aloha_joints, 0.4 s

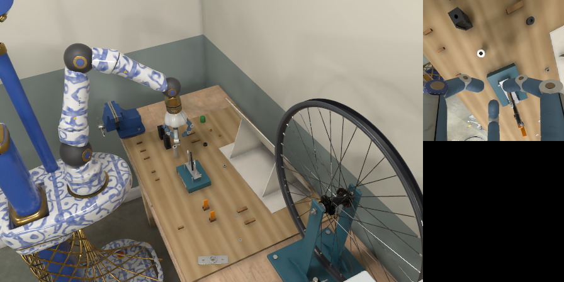R joints -39 17 -45 116 16 53 41, 449 4 160, 1 1 -100, 58 -82 0, 33, tips 0 -25 133, 21 12 133, -21 13 132. Torso joints 581. Base. Camera 127 -1099 1140, 29 69 -66, 90 -42 -4
[-0.683, 0.289, -0.781, 2.019, 0.271, 0.919, 0.717, 0.23, 0.000, -0.025, 0.133, 0.021, 0.012, 0.133, -0.021, 0.013, 0.132, 0.581, 0.000, 0.000, 0.000]

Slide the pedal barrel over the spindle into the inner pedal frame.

[-0.785, 0.395, -0.750, 2.068, 0.365, 0.814, 0.852, 0.23, 0.000, -0.025, 0.133, 0.022, 0.012, 0.133, -0.021, 0.013, 0.132, 0.581, 0.000, 0.000, 0.000]
